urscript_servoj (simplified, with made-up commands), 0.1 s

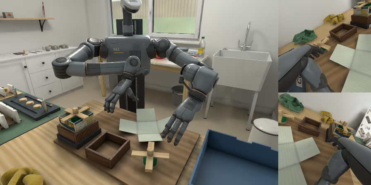R joints 72 36 -78 129 45 -116 148, 460 12 71, 16 14 -98, 71 -70 2, 96, tips 17 -37 106, 32 130 107, 6 131 107, -20 130 104. L joints 39 56 -25 96 81 -69 1, 634 226 74, -13 -19 -97, -82 57 0, 96, tips 17 23 117, 30 -116 117, 6 -117 119, -19 -117 115. Torso joints 545. Camera 1181 109 467, -91 -3 -40, -3 100 -1
right: servoj([1.2532, 0.6253, -1.3677, 2.2462, 0.7851, -2.0177, 2.5896])
right: rq_move(0)
right: set_thumb([0.017, -0.037, 0.106])
right: set_index([0.032, 0.130, 0.107])
right: set_middle([0.006, 0.131, 0.107])
right: set_ring([-0.020, 0.130, 0.104])
left: servoj([0.6834, 0.9816, -0.4450, 1.6680, 1.4127, -1.2128, 0.0125])
left: rq_move(0)
left: set_thumb([0.017, 0.023, 0.117])
left: set_index([0.030, -0.116, 0.117])
left: set_middle([0.006, -0.117, 0.119])
left: set_ring([-0.019, -0.117, 0.115])
set_torso([0.545])

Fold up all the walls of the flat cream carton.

right: servoj([1.2941, 0.6378, -1.3962, 2.2528, 0.8185, -1.9923, 2.6194])
right: set_thumb([0.017, -0.034, 0.108])
right: set_index([0.032, 0.127, 0.108])
right: set_middle([0.006, 0.131, 0.108])
right: set_ring([-0.020, 0.125, 0.109])
left: servoj([0.6807, 0.9816, -0.4453, 1.6689, 1.4119, -1.2108, 0.0118])
left: set_thumb([0.017, 0.024, 0.116])
